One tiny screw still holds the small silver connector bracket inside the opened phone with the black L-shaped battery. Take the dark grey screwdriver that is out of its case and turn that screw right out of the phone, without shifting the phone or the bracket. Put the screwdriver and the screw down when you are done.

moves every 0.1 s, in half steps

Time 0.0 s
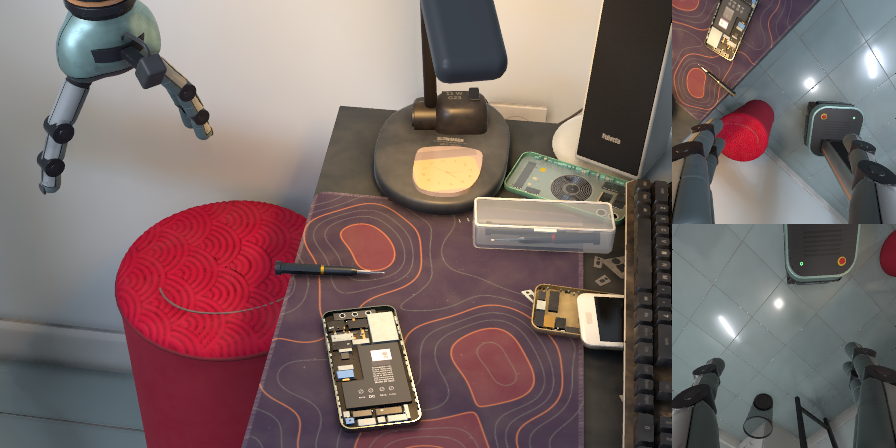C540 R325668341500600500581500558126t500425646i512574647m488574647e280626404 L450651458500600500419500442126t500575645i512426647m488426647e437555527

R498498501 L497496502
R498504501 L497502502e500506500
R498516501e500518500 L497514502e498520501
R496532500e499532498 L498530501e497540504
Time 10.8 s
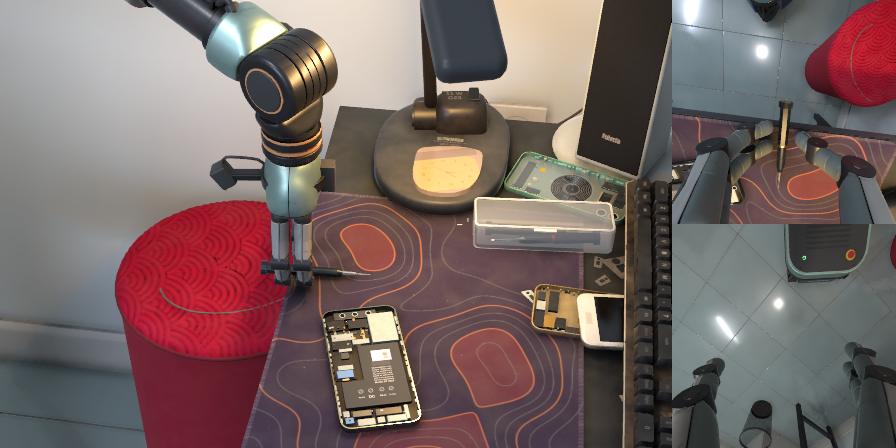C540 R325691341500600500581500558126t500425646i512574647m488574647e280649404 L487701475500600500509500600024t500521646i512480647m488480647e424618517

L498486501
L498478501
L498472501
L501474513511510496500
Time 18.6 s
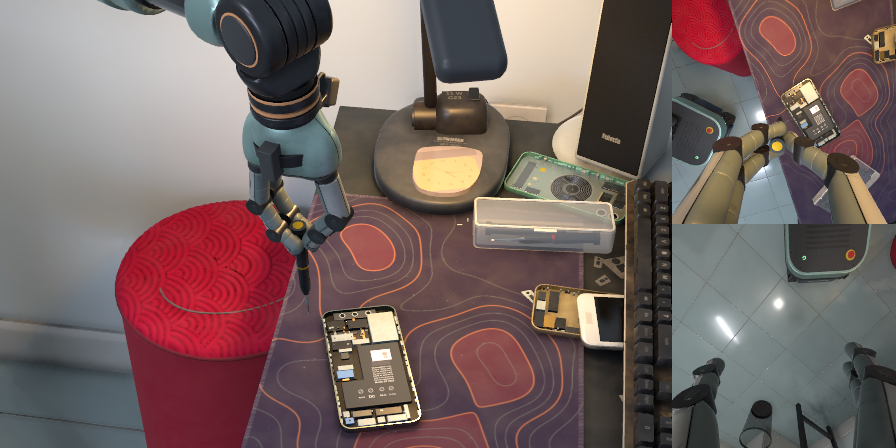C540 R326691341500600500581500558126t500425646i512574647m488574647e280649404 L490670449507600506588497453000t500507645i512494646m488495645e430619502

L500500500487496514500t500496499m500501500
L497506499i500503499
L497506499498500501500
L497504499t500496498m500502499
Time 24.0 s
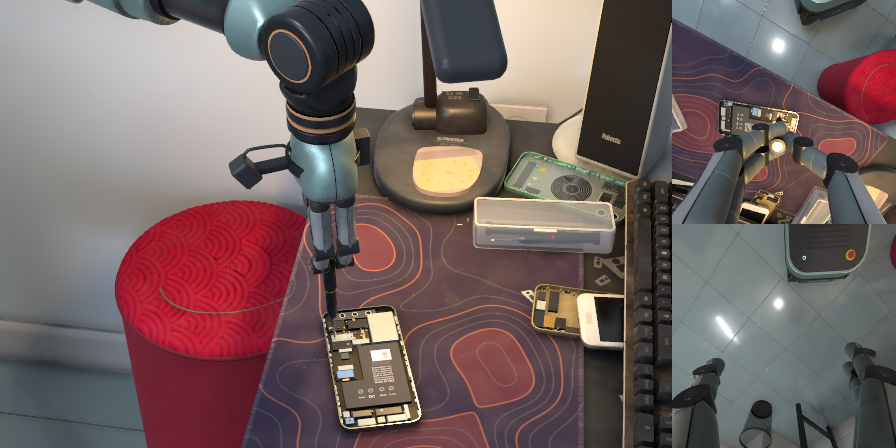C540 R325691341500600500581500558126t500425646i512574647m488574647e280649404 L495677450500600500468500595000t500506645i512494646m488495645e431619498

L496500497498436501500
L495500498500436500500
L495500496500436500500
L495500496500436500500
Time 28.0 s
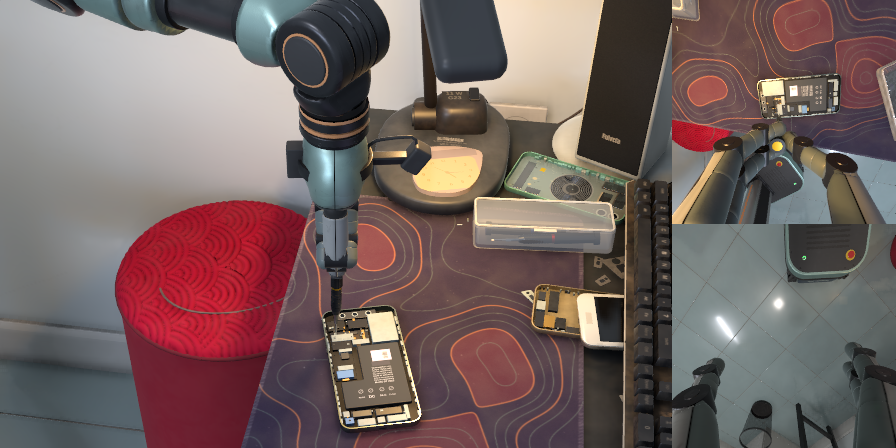C540 R325691341500600500581500558126t500425646i512574647m488574647e280649404 L498676447500600500499500400000t500506645i512494646m488495646e432619492

L489498501499614498500i500505498m500504498
L489496501500614500500
L489498501500614500500t500494497
L489496501500614500500
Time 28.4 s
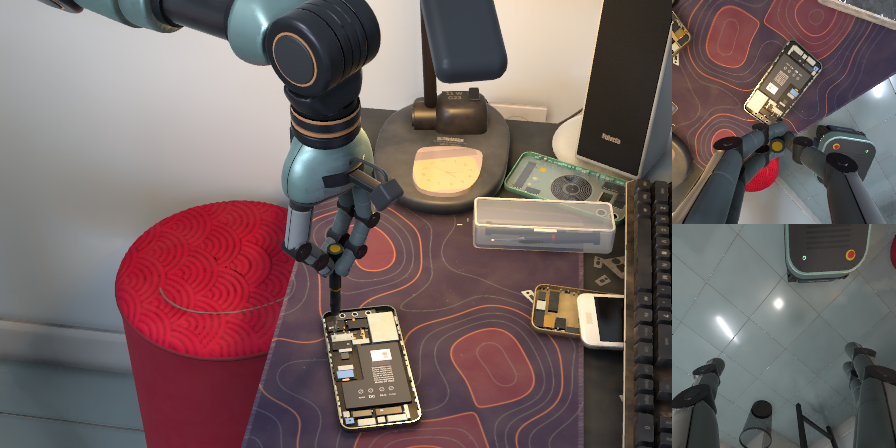C540 R325691341500600500581500558126t500425646i512574647m488574647e280649404 L496676447500600500419500442000t500506645i512494646m488496646e432619494

L491496505500616500500
L492498507500614500500
L493498508500614500500
L495496507500614500500
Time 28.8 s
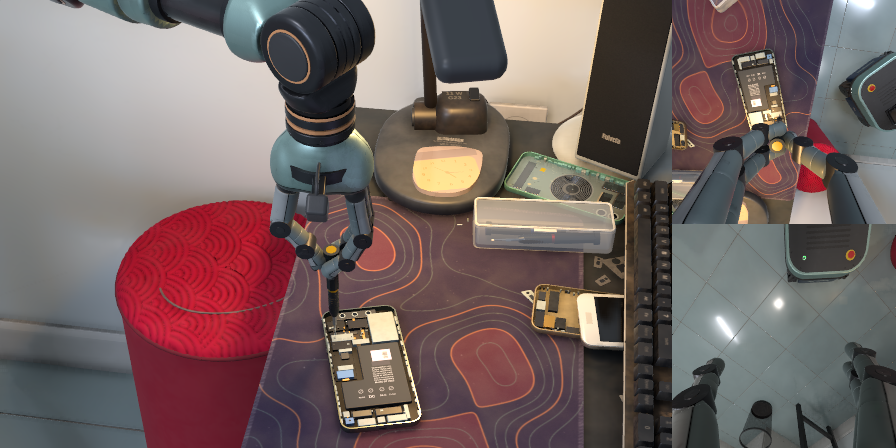C540 R325691341500600500581500558126t500425646i512574647m488574647e280649404 L495676448500600500402500521000t500506645i512494646m488496646e431619497

L496496509500616500500
L498498508500614500500
L498498508502618499500
L499496507502616499500
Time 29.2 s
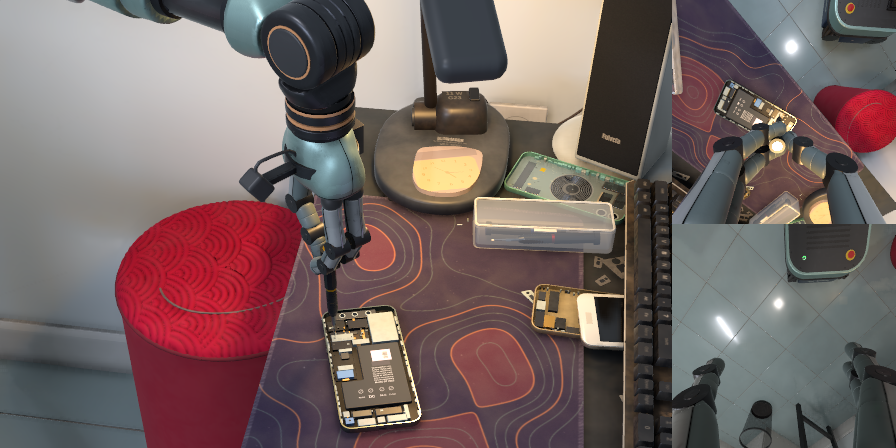C540 R325691341500600500581500558126t500425646i512574647m488574647e280649404 L495676450500600500450500587000t500506645i512494646m488496646e431619498

L502496508500614500500
L504496507500614500500
L505498504500616500500
L505498502500614500500
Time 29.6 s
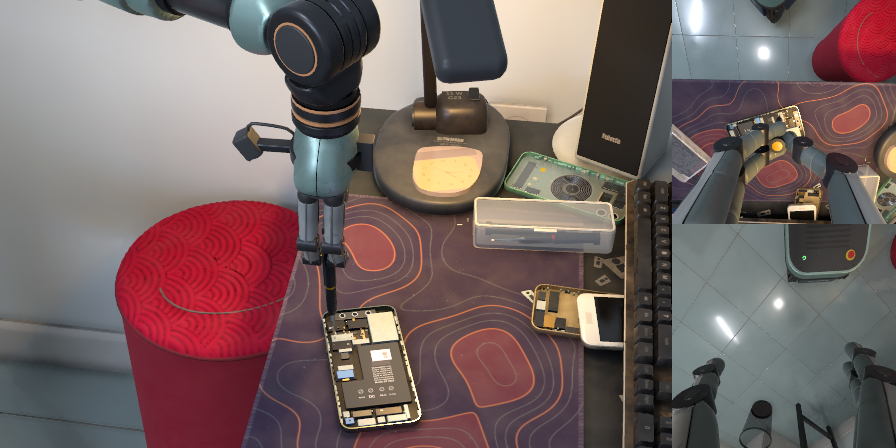C540 R325691341500600500581500558126t500425646i512574647m488574647e280649404 L496676451500600500530500596000t500506645i512494646m488496646e432618498

L505496502500616500500
L505496502500616500500
L506496499500614500500
L504498495500616500500
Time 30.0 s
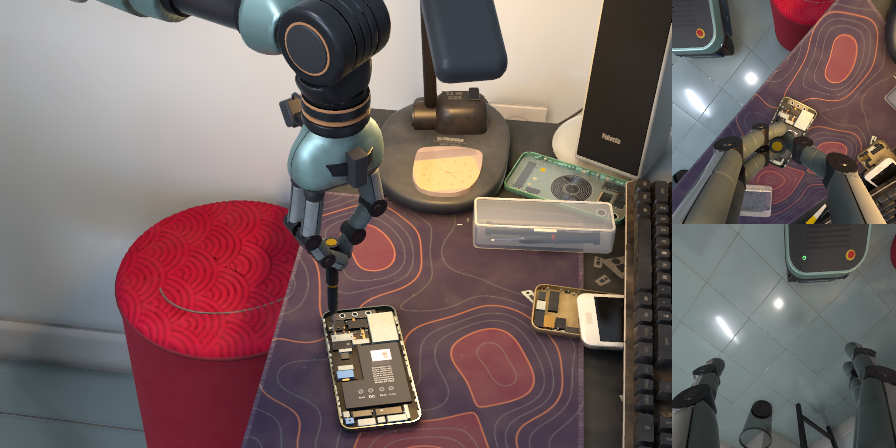C540 R325691341500600500581500558126t500425646i512574647m488574647e280649404 L498676451500600500591500541000t500506645i512494646m488496646e432618496

L499498494501616497500
L501496493499614498500
L502496495500608500500
L501496497500570500500
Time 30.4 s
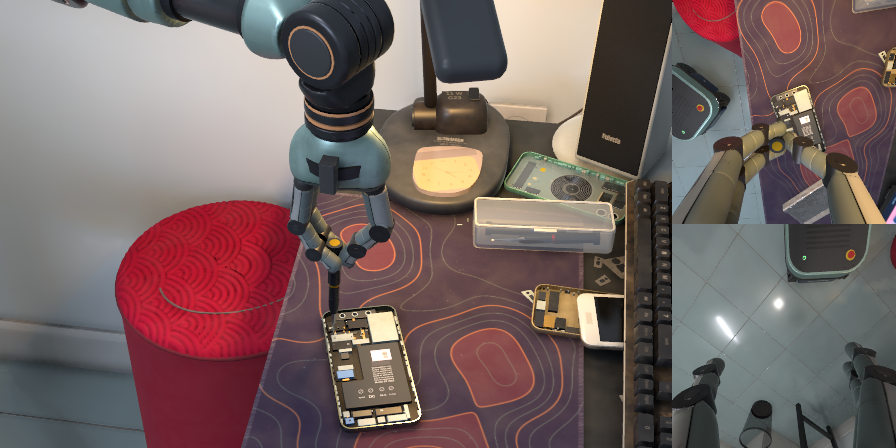C540 R325691341500600500581500558126t500425646i512574647m488574647e280649404 L499676449500600500594500466000t500506645i512494646m488496646e433618494

L497498499
Lt500495498m500503499
Lt500496498i500504499m500502499
hold
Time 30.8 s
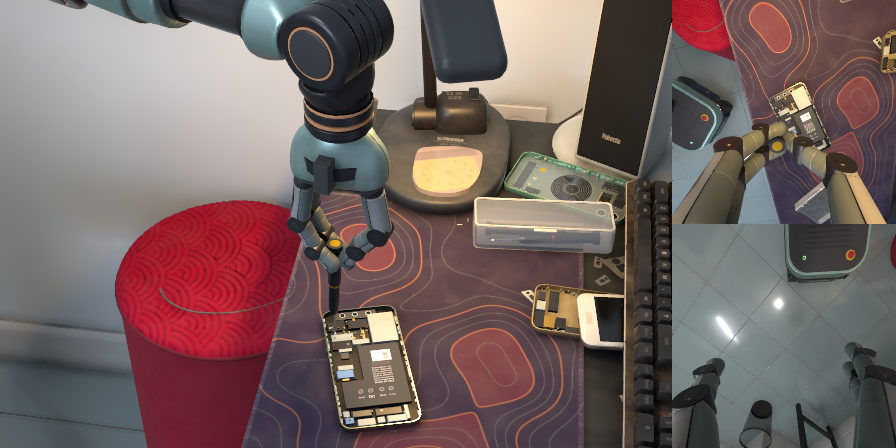C540 R325691341500600500581500558126t500425646i512574647m488574647e280649404 L499676449500600500592500462000t500506645i512494646m488495646e433618494

hold
hold
L500498500
L500500500
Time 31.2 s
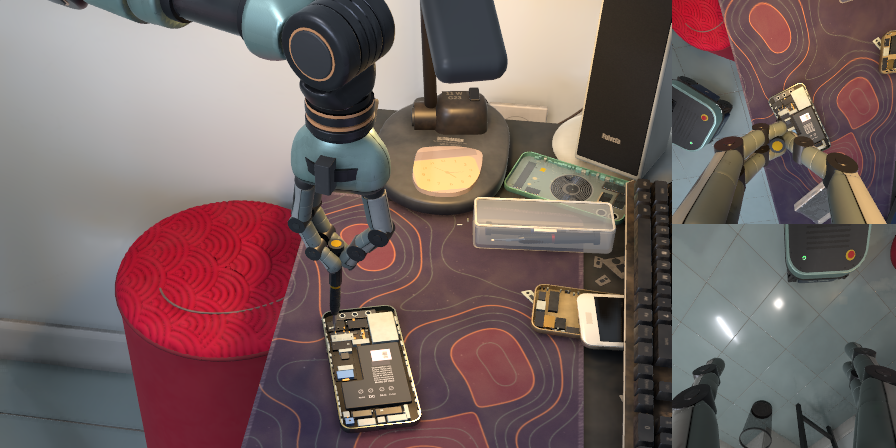C540 R325691341500600500581500558126t500425646i512574647m488574647e280649404 L499676449500600500592500462000t500506645i512494647m488495646e433618494

L497502499
L497502499
L498502501
L498502501
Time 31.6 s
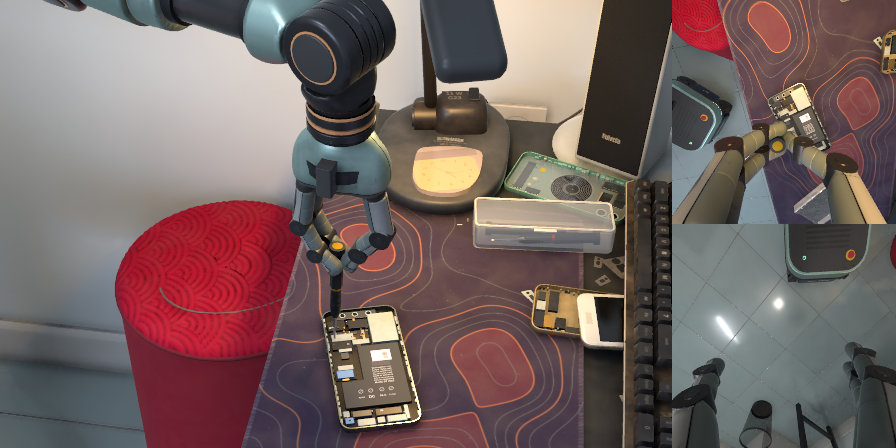C540 R325691341500600500581500558126t500425646i512574647m488574647e280649404 L499677449500600500592500462000t500506645i512494646m488496645e433618493

hold
Lt500495498i500504498
Lt500494497m500503499
Lt500493497i500505498
L496500500500494500500
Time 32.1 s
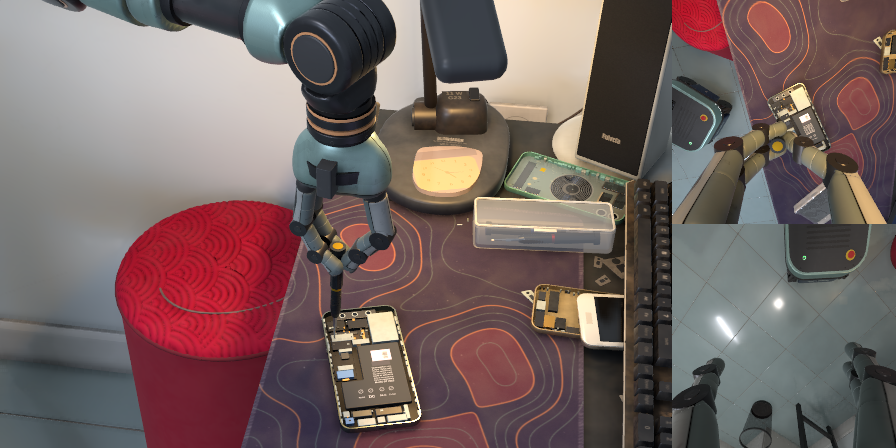C540 R325691341500600500581500558126t500425646i512574647m488574647e280649404 L499677449500600500593500462000t500506645i512495646m488496645e433618493

L497500502500474500500
L496500505500454500500
L496500505500446500500
L496500505500446500500
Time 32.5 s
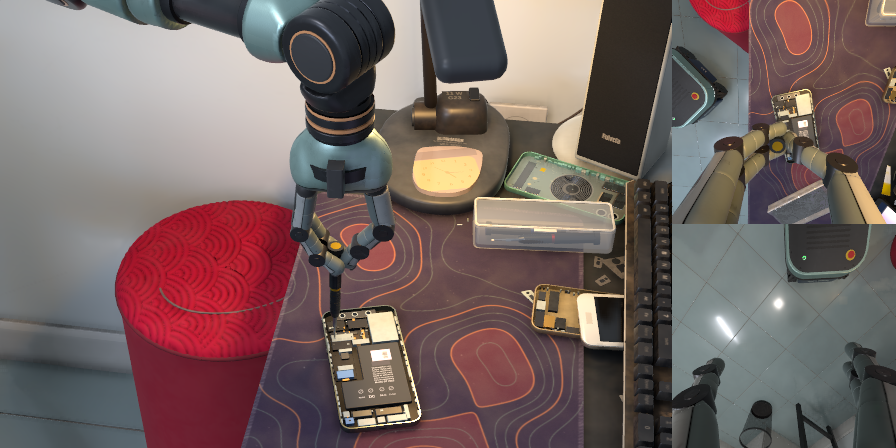C540 R325691341500600500581500558126t500425646i512574647m488574647e280649404 L499677450500600500600500492000t500506645i512495646m488496645e432618494

L494500506500446500500
L494500506500446500500
L494500506500444500500
L496500505500444500500
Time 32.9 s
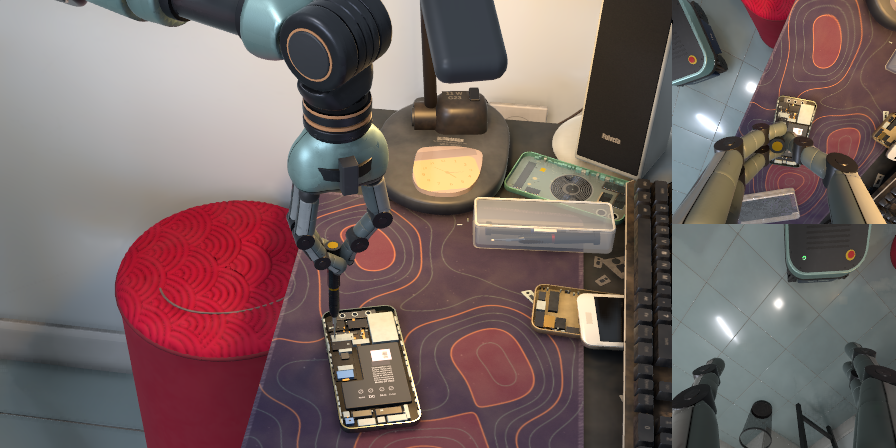C540 R325691341500600500581500558126t500425646i512574647m488574647e280649404 L498677451500600500595500531000t500506645i512495646m488496645e432618495

L496500505500446500500
L493500504500446500500
L493500504500446500500
L492500502500446500500
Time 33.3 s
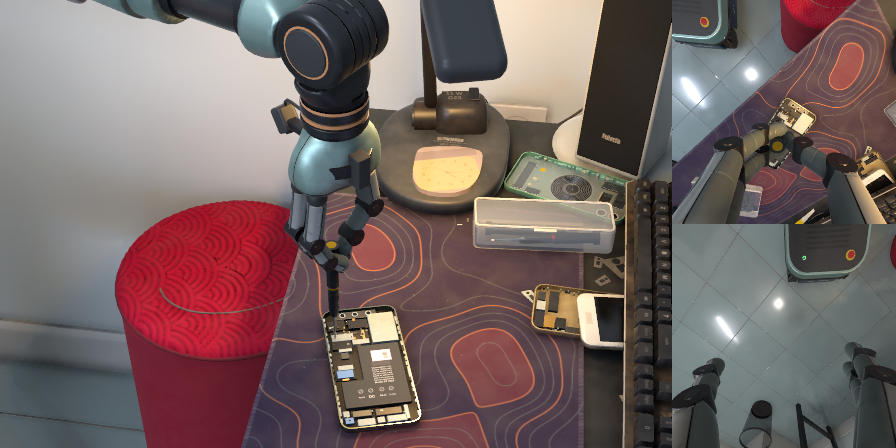C540 R325691341500600500581500558126t500425646i512574647m488574647e280649404 L498677451500600500577500564000t500506645i512495646m488496645e432618497

L492500502500446500500
L492500502500444500500
L494500501500444500500
L494500501500446500500
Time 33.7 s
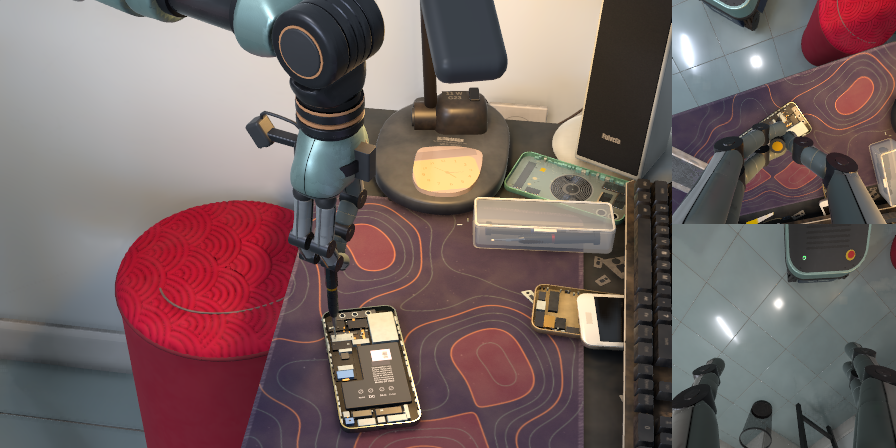C540 R325691341500600500581500558126t500425646i512574647m488574647e280649404 L497677451500600500546500589000t500506645i512495646m488496645e432618498

L493500499500446500500
L491500500500446500500
L491502500500446500500
L494500501500446500500
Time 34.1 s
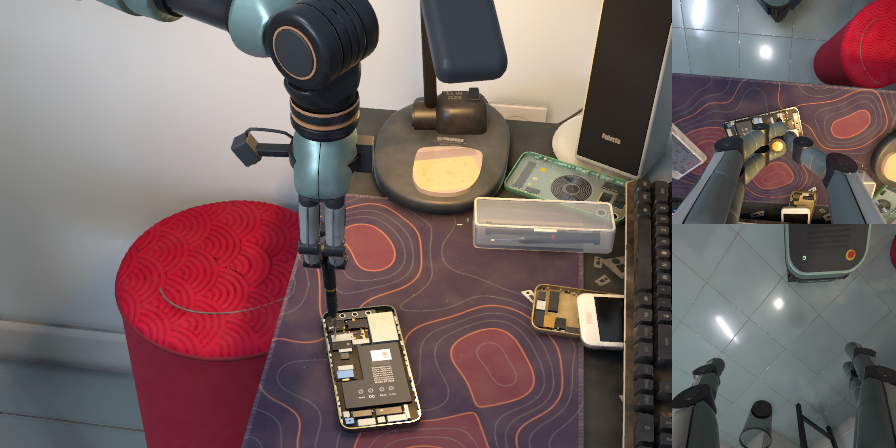C540 R325691341500600500581500558126t500425646i512574647m488574647e280649404 L496677451500600500514500599000t500506645i512495646m488496645e431619499

L495500498500446500500
L495500498500446500500
L492500498500444500500
L493500499500446500500
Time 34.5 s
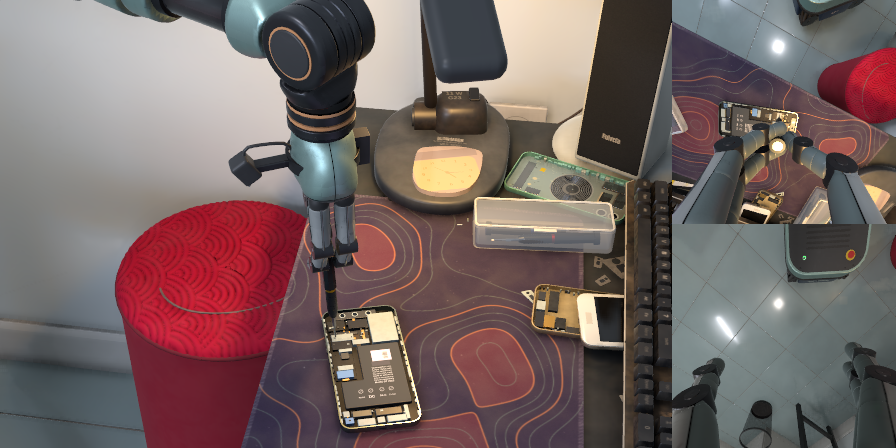C540 R325691341500600500581500558126t500425646i512574647m488574647e280649404 L495677451500600500476500597000t500506645i512495646m488496645e431619499

L495500498500446500500
L495500496500446500500
L495500496500444500500
L495500496500446500500
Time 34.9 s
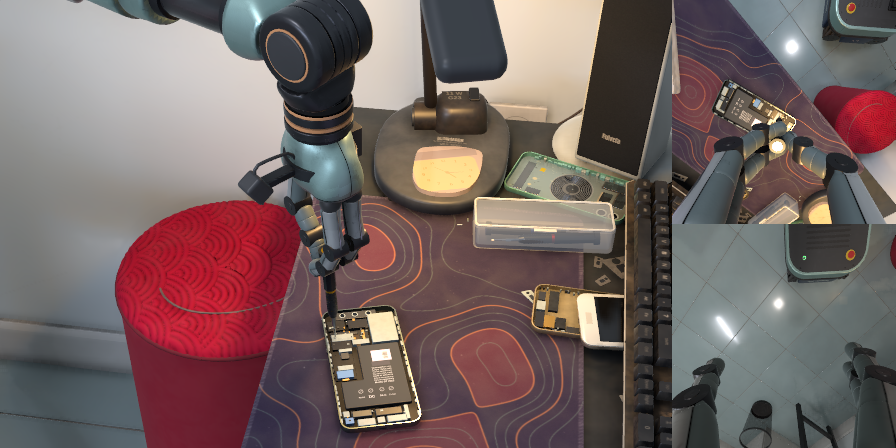C540 R325691341500600500581500558126t500425646i512574647m488574647e280649404 L494677450500600500437500578000t500506645i512495646m488496645e431619499

L495500496500446500500
L495500496500446500500
L496500497500446500500
L496500497500446500500
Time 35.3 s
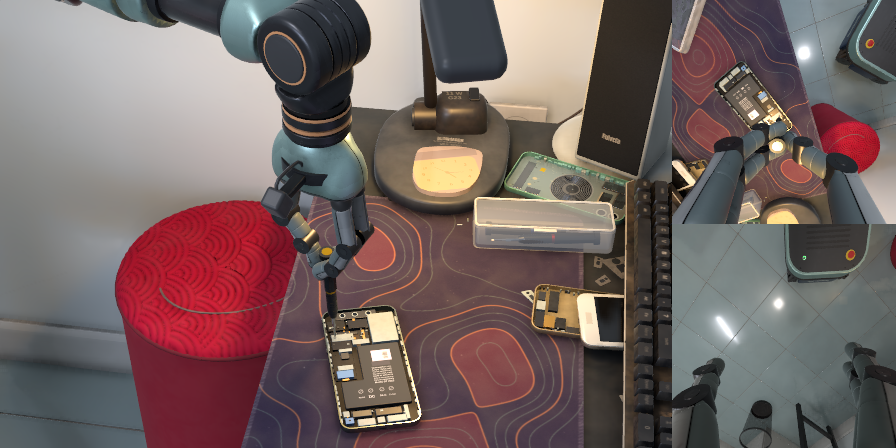C540 R325691341500600500581500558126t500425646i512574647m488574647e280649404 L494677449500600500415500553000t500506645i512495646m488496645e431620498

L498500497500444500500
L497500495500444500500
L498502497500444500500
L498500497500446500500
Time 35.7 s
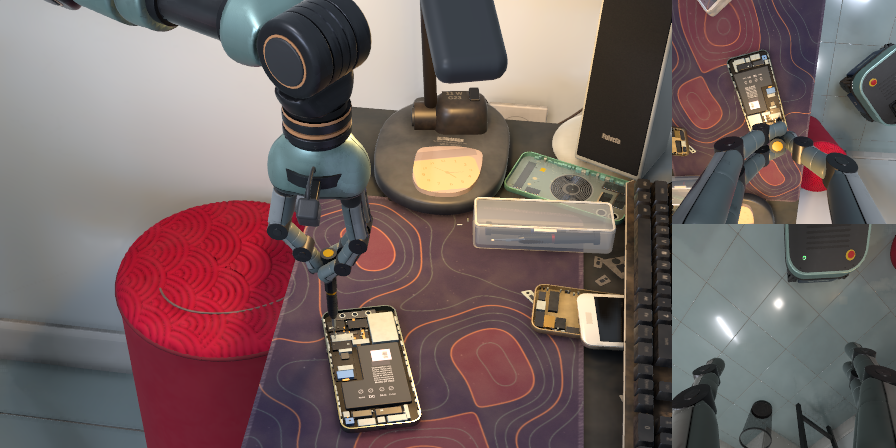C540 R325691341500600500581500558126t500425646i512574647m488574647e280649404 L494677448500600500401500511000t500506645i512495646m488496645e431620497

L499500498500446500500
L501502497500446500500
L501500497500446500500
L501500497500446500500
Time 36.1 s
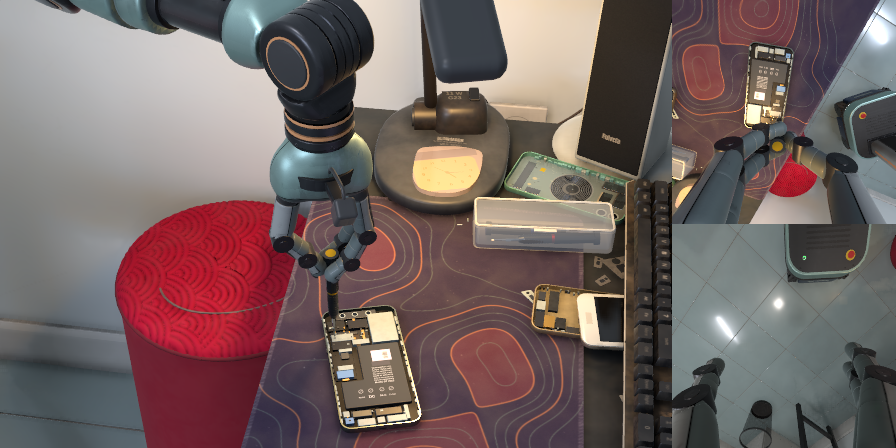C540 R325691341500600500581500558126t500425646i512574647m488574647e280649404 L495677447500600500404500472000t500506645i512495646m488496645e431620495

L501500497500446500500
L501502497500446500500
L501500497500446500500
L502500499500446500500
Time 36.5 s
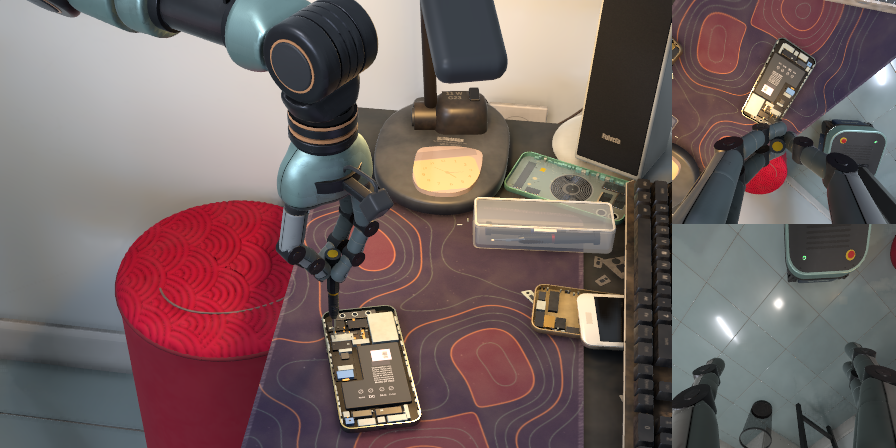C540 R325691341500600500581500558126t500425646i512574647m488574647e280649404 L495677446500600500421500438000t500506645i512495646m488496645e431620494

L503500501500446500500
L501500502499446498500
L501500502499446498500
L503500501500446500500
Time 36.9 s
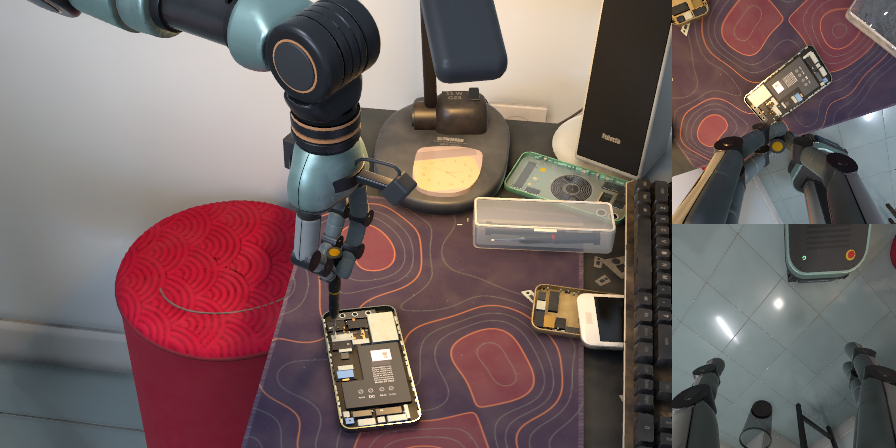C540 R325691341500600500581500558126t500425646i512574647m488574647e280649404 L496677446501600500446500416000t500506645i512495646m488496645e431620493

L503500501500444500500
L503500501500444500500
L503500501500446500500
L503500501500448500500
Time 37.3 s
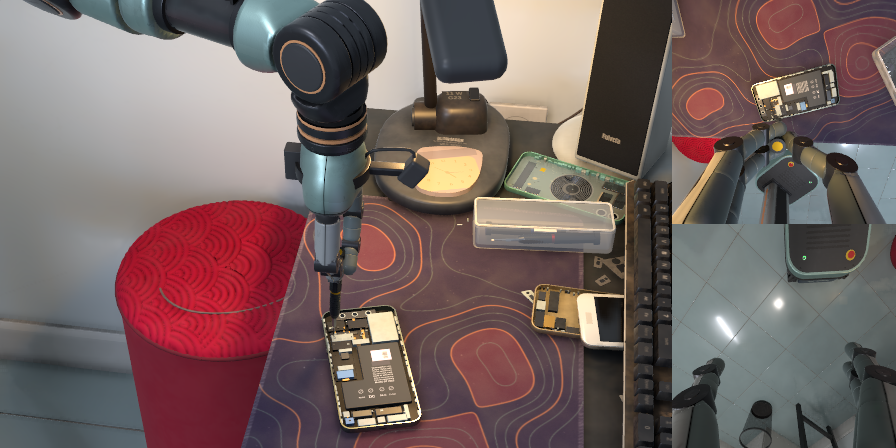C540 R325691341500600500581500558126t500425646i512574647m488574647e280649404 L497677446500600500483500402000t500506645i512495646m488496645e432620492

L502500503500446500500
L500500504499446498500
L500500504499444498500
L500500504500446500500
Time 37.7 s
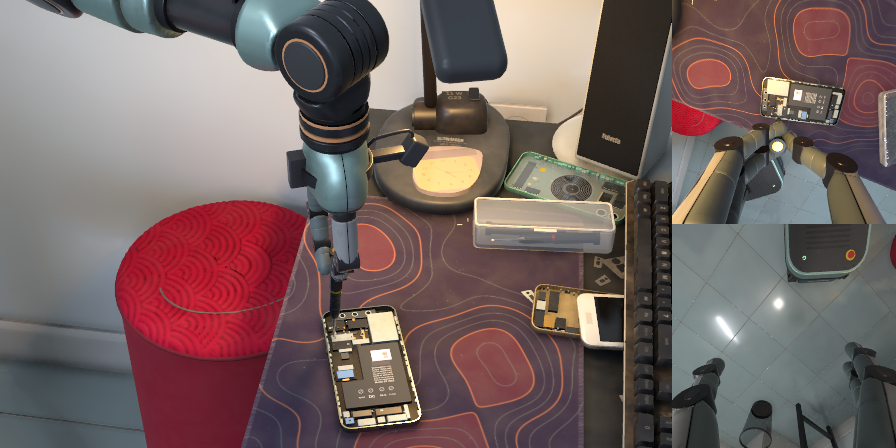C540 R325691341500600500581500558126t500425646i512574647m488574647e280649404 L498677447501600500521500402000t500506645i512495646m488496645e432619492

L501500506498446501500
L500500504500446500500
L501500506500444500500
L499500503500454500500
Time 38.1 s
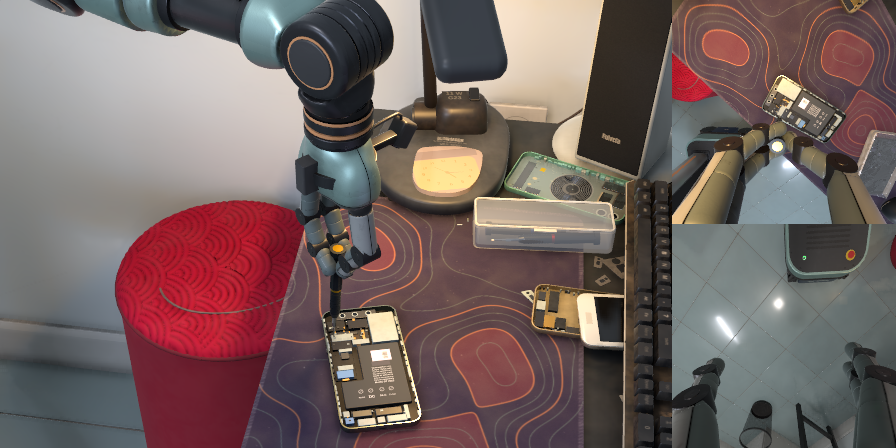C540 R325691341500600500581500558126t500425646i512574647m488574647e280649404 L499677448500600500561500420000t500506645i512495646m488496645e432619492

L499500503500474500500
hold
hold
L497494502
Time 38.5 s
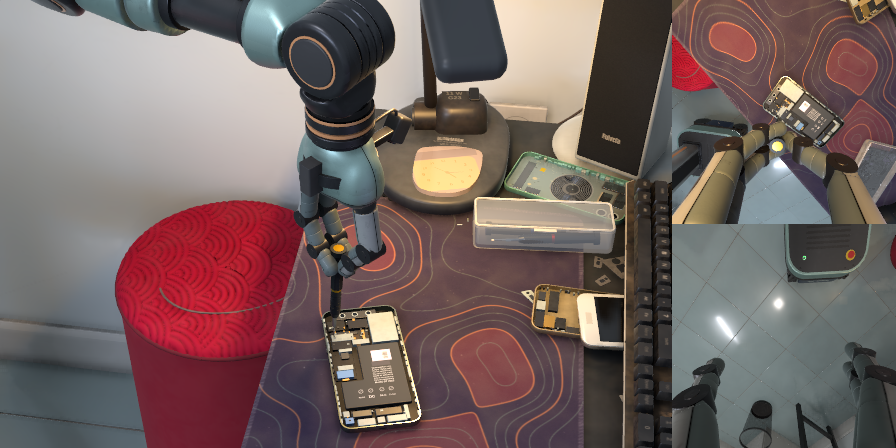C540 R325691341500600500581500558126t500425646i512574647m488574647e280649404 L499677448500600500566500425000t500506645i512495646m488496645e432619492

L496490500500508500500
L496490497500548500500t500495498i500504498
L494494494500590500500t500496498m500502499
L491496492500616500500t500495498
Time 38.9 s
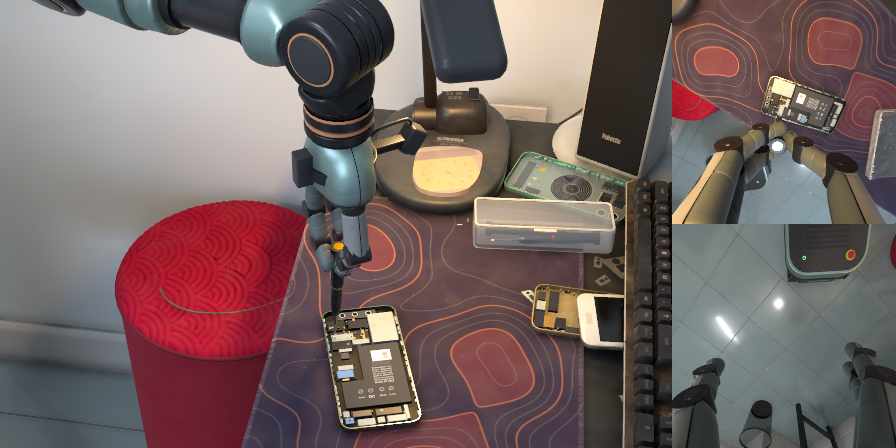C540 R326691341500600500581500558126t500425646i512574647m488574647e280649404 L498676447500600500529500404000t500506645i512495646m488495646e432619492

L487496493500622500500m500503499
L487496498500624500500t500494497i500505498
L487498501500622500500t500493497m500504499
L488498502500622500500
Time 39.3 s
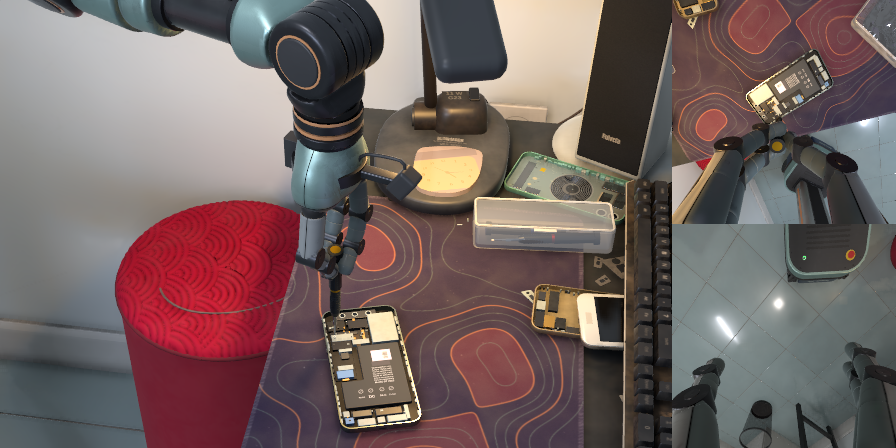C540 R325691341500600500581500558126t500425646i512574647m488574647e280649404 L496676446500600500443500418000t500506645i512494646m488495646e432620493

L487498505500624500500
L489496504500624500500
L490496506500624500500
L490496510500624500500
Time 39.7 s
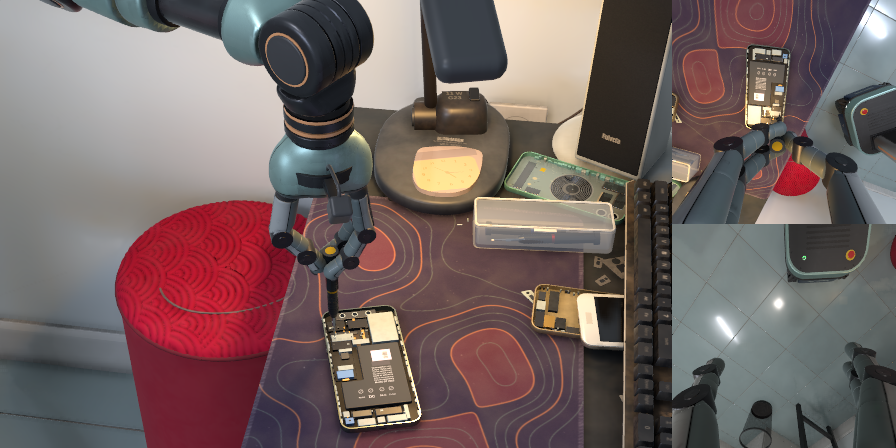C540 R325691341500600500581500558126t500425646i512574647m488574647e280649404 L494676447500600500400500493000t500506645i512494646m488496646e431620496

L492498511500620500500
L497498511500618500500
L499496510500618500500
L499496510500618500500
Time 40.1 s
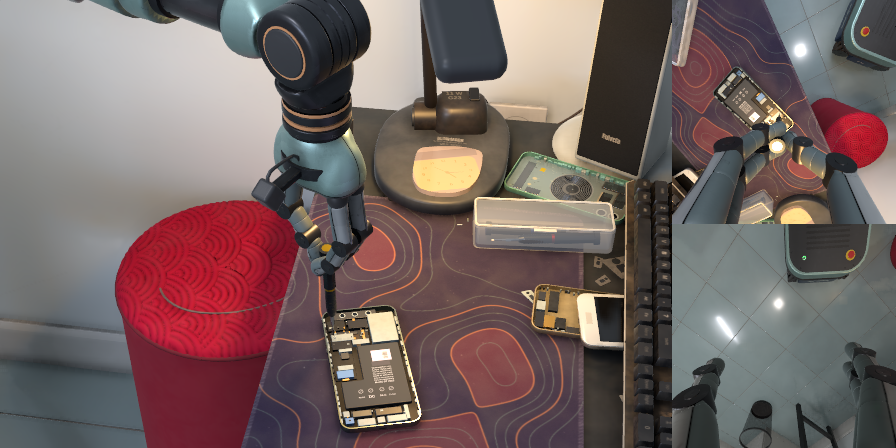C540 R325691341500600500581500558126t500425646i512574647m488574647e280649404 L494676450500600500429500570000t500506645i512494646m488496646e431619499

L501496511500618500500
L503498510500620500500
L507498508500614500500
L507496505500614500500
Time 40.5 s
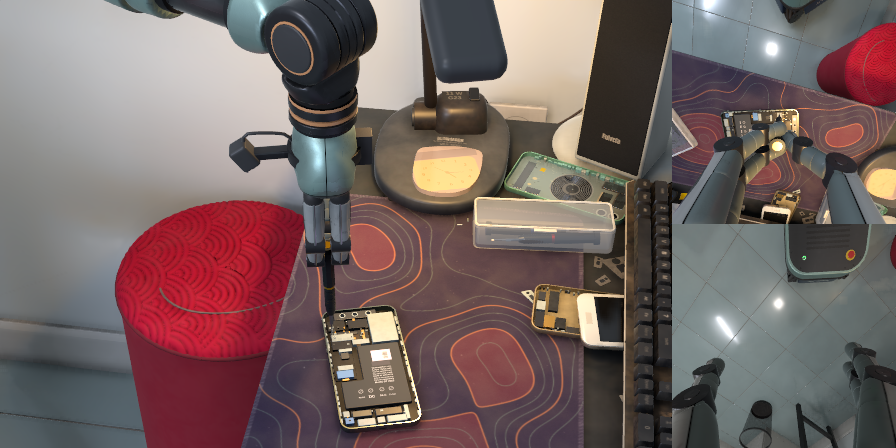C540 R325691341500600500581500558126t500425646i512574647m488574647e280649404 L496676451500600500505500600000t500506645i512494646m488496646e431618499

L505496502502610499500
L506496499502614499500
L506498499500612500500
L506498499500610500500
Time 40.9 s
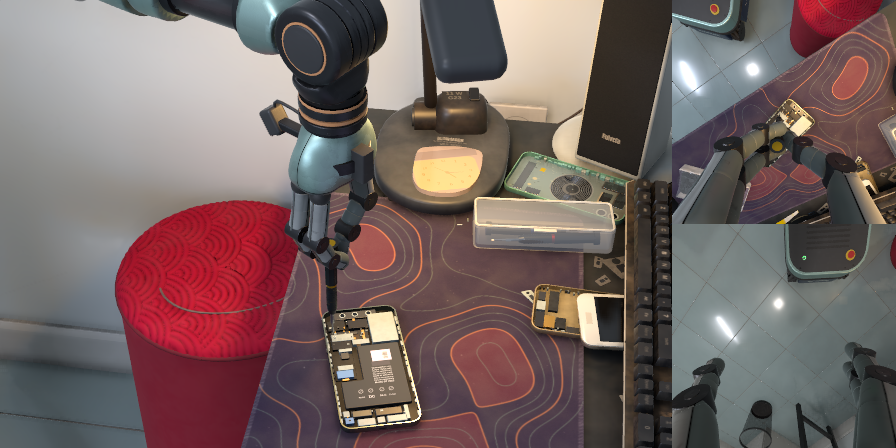C540 R325691341500600500581500558126t500425646i512574647m488574647e280649404 L498676451500600500576500565000t500506645i512494646m488496646e432618497

L507496496500612500500
L503496494502612499500
L501496493499616498500
L501496493499616498500
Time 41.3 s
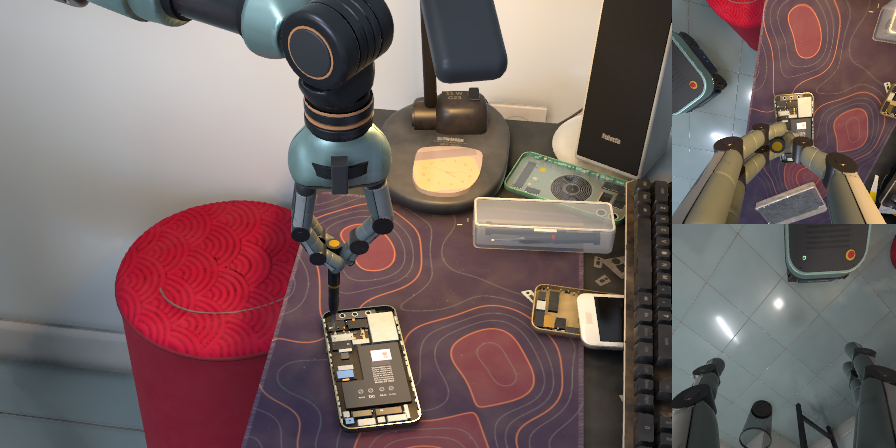C540 R325691341500600500581500558126t500425646i512574647m488574647e280649404 L499676450500600500599500490000t500506645i512494646m488496646e433618495

L502496495500586500500
L498498497502540499500
Lt500494497
Lt500496498i500503499m500502499
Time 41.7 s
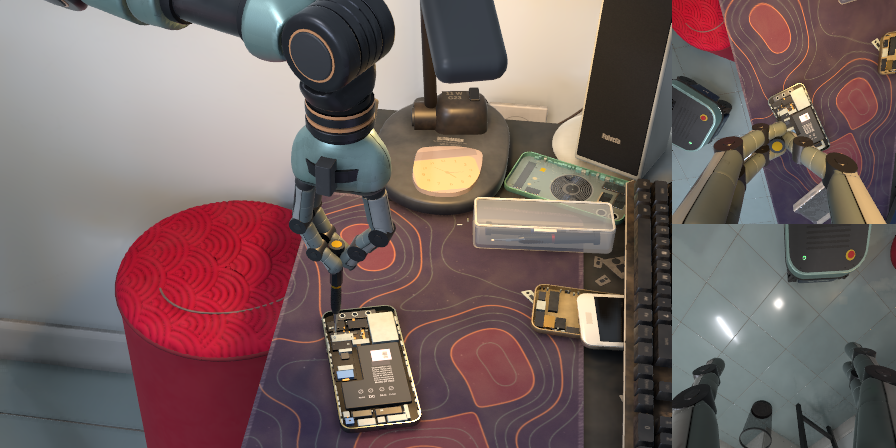C540 R325691341500600500581500558126t500425646i512574647m488574647e280649404 L499676449501600500593500462000t500506645i512494646m488496646e433618494

L496496500500500500500
hold
hold
L497498499
L496498497
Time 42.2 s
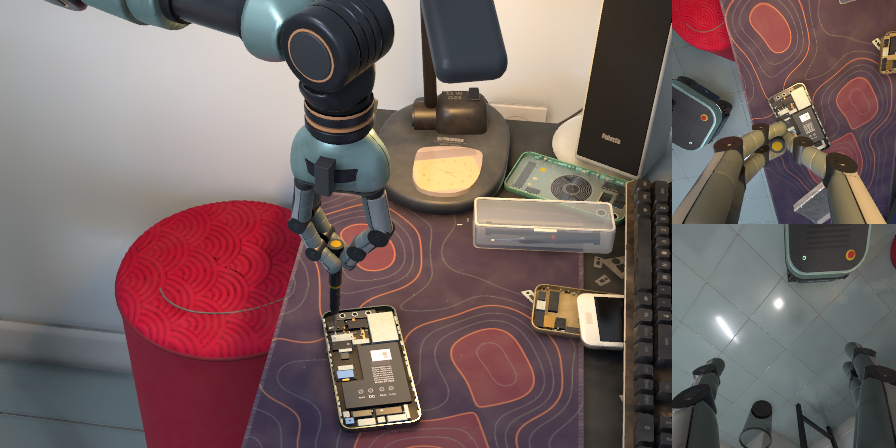C540 R325691341500600500581500558126t500425646i512574647m488574647e280649404 L499676449500600500593500462000t500506645i512494646m488495646e433618493

hold
L497496499
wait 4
L497498499
L497502499
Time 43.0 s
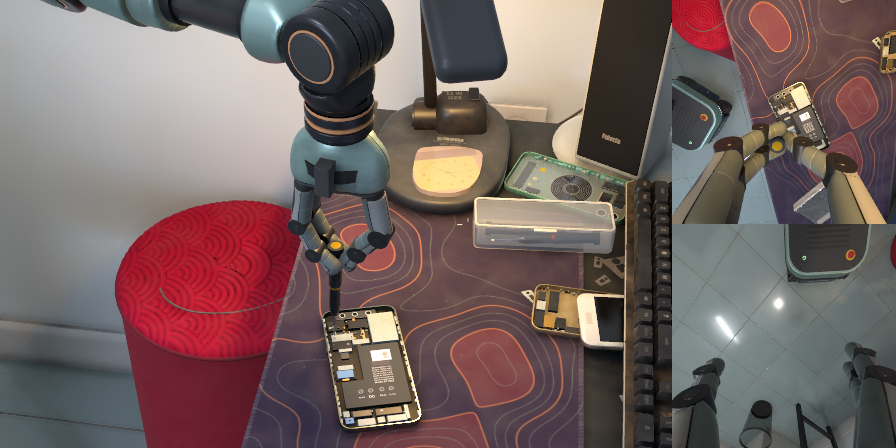C540 R325691341500600500581500558126t500425646i512574647m488574647e280649404 L499676449500600500593500462000t500506645i512494646m488495646e433619493

L498504501
L497502502
L497502502
Lt500494498i500505498m500503499
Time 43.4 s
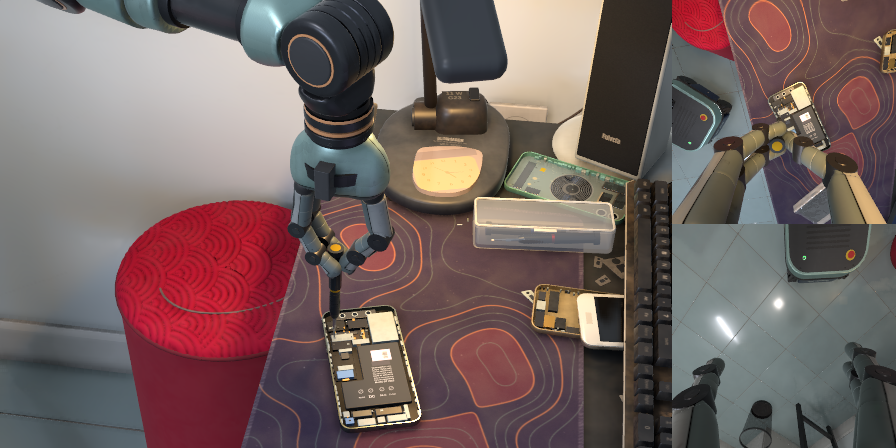C540 R325691341500600500581500558126t500425646i512574647m488574647e280649404 L499677449500600500593500462000t500506645i512494646m488496646e432619493

L497502499t500494497m500504499
L497502499t500493497
Li500505498
Lm500504498
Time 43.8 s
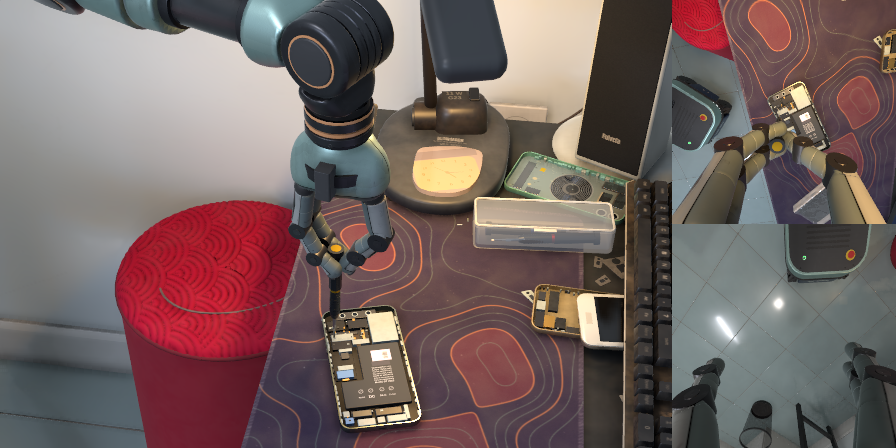C540 R325691341500600500581500558126t500425646i512574647m488574647e280649404 L499677448501600500593500462000t500506645i512495646m488496646e432619493

L497502504498488501500
L498500505498468501500
L497500506500450500500
L497500506500444500500
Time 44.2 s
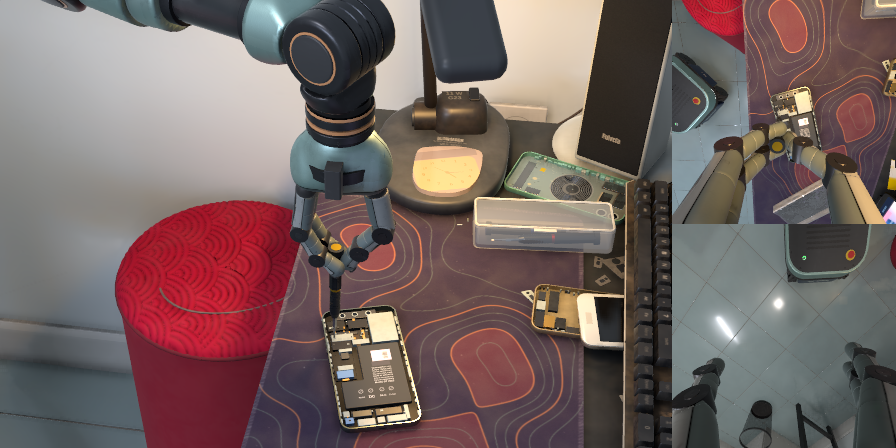C540 R325691341500600500581500558126t500425646i512574647m488574647e280649404 L499677449500600500599500486000t500506645i512495646m488496645e432619493

L496500505500444500500
L496502505500444500500
L494500506500444500500
L494500506500444500500
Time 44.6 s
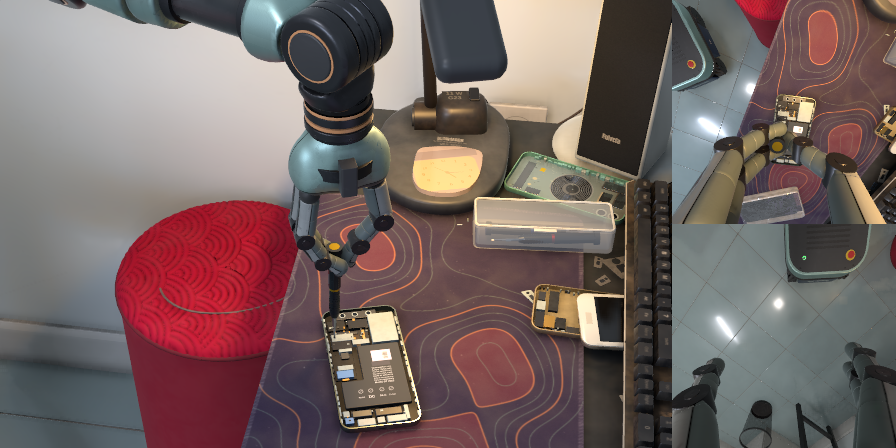C540 R325691341500600500581500558126t500425646i512574647m488574647e280649404 L499677450500600500596500526000t500506645i512495646m488496645e432618494

L494500506500444500500
L495500503500446500500t500495497i500504498m500503499
L495498503500444500500t500496498m500502499
L493498504500444500500
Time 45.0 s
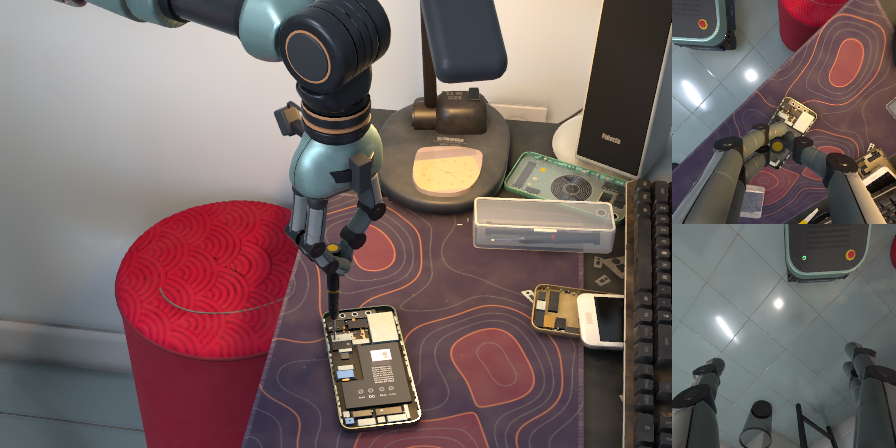C540 R325691341500600500581500558126t500425646i512574647m488574647e280649404 L498677451500600500578500562000t500506645i512495646m488496646e432619495

L493498504500446500500i500503499
L493500504500444500500
L494500501500444500500
L494500501500446500500
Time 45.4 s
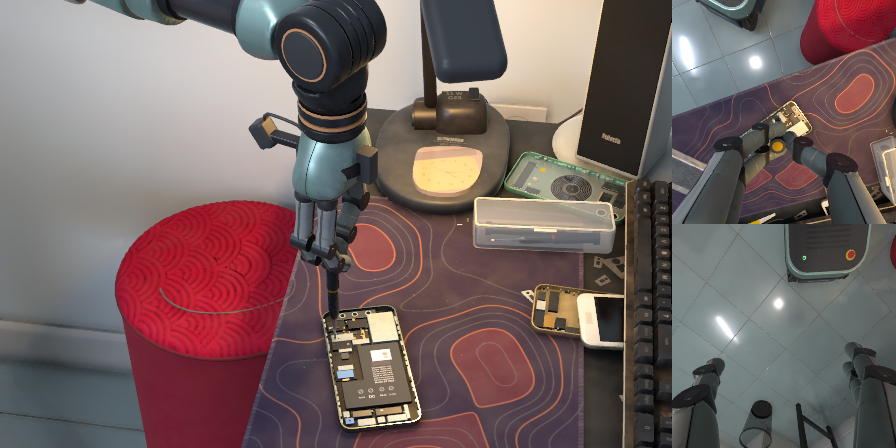C540 R325691341500600500581500558126t500425646i512574647m488574647e280649404 L497677451500600500548500588000t500506645i512494646m488496645e432619497

L493500499500444500500t500494497i500504498m500503499
L491500500499444498500i500505498
L491500500499446498500t500493497m500504499
L492500502500446500500
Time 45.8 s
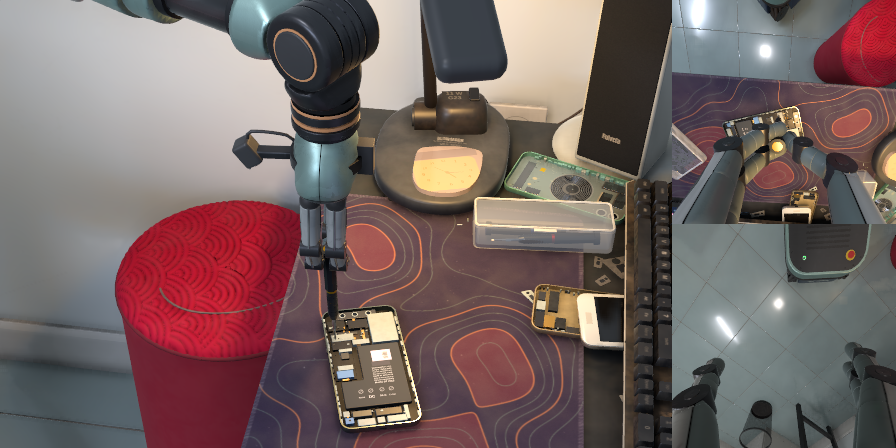C540 R325691341500600500581500558126t500425646i512574647m488574647e280649404 L496678451501600500510500600000t500506645i512495646m488496646e431619498

L493500499500444500500
L495500498500444500500
L495500498500446500500
L494500497500444500500
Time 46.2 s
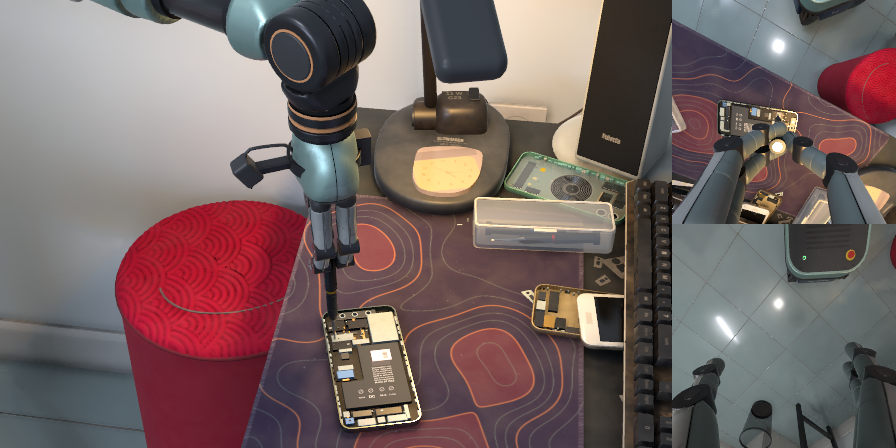C540 R325691341500600500581500558126t500425646i512574647m488574647e280649404 L495678451500600500475500597000t500506645i512495646m488496646e431619499

L494500497500444500500
L494500497500446500500
L494500497500446500500
L494500497500444500500
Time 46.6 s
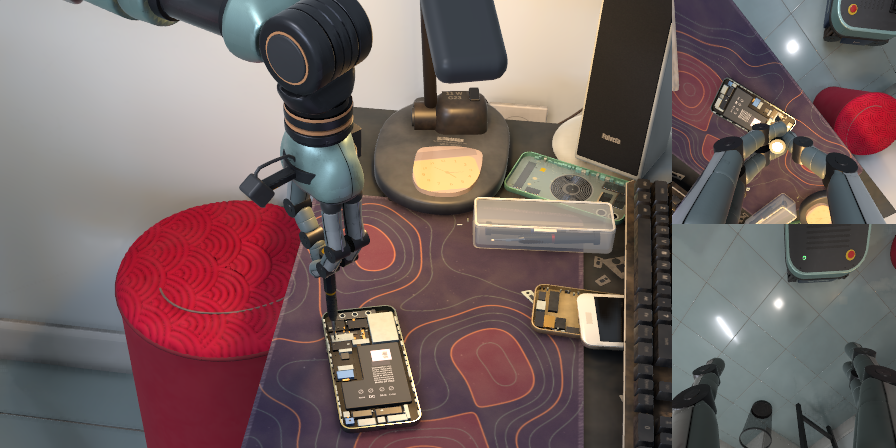C540 R325691341500600500581500558126t500425646i512574647m488574647e280649404 L494678450500600500435500576000t500506645i512495646m488496646e431619498

L496500497500444500500
L496500497500444500500
L495500496500446500500
L495500496500446500500
